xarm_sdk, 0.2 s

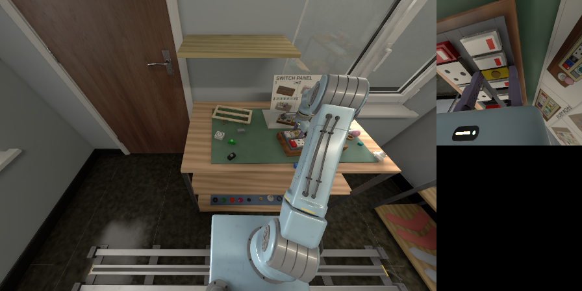R 605 -229 75, 0 0 -100, 99 14 0, 47. Base. Camera 17 186 637, 64 1 -77, 2 -100 0
arm.set_servo_cartesian([605.1, -229.3, 74.9, -179.8, 0.1, 98.0])
arm.set_gripper_position(557)
base.move(0.0, 0.0, 0.0)

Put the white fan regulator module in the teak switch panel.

arm.set_servo_cartesian([606.8, -229.3, 79.4, -179.8, 0.1, 98.0])
base.move(0.0, -0.1, 0.0)
